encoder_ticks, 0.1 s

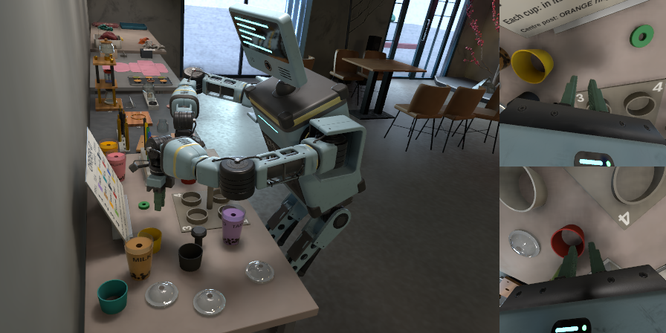R joints 124 43 -109 119 -89 80 -65, 417 -194 85, -6 -7 -100, 64 76 -9, 22. L joints 111 15 -90 79 81 -90 34, 559 64 87, 4 7 -100, -49 -87 -8, 22. Torso joints 410. Base. Camera 715 1095 784, -37 -81 -46, -93 37 10
3462,2539,811,3401,1036,2963,1305,22,3309,2224,1021,2950,2973,1022,2439,22,410,0,0,2048

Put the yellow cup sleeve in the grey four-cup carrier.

3463,2539,811,3401,1036,2963,1304,22,3308,2258,1027,2947,2971,1023,2400,22,410,0,0,2048
